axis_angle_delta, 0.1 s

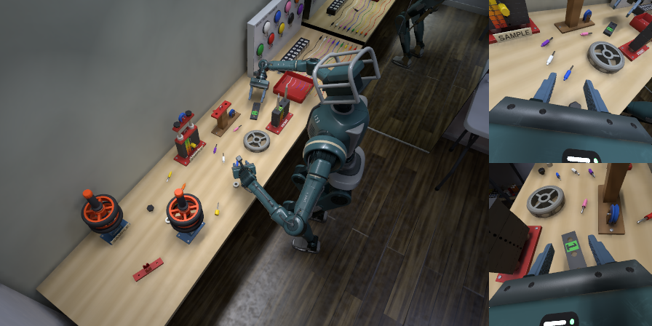R 517 -300 92, -1 81 -58, 100 2 1, 66. L 442 197 109, 45 -71 -54, -84 -54 0, 53. Base. Camera 80 1146 1521, 20 -55 -81, -95 -32 -1

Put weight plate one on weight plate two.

right position: -0.1 0.0 -0.1; rotation: 0.39 0.02 0.92 6.7
left position: 0.0 0.0 0.0; rotation: 0.85 -0.35 -0.39 0.1
base: 0.0 0.0 0.0
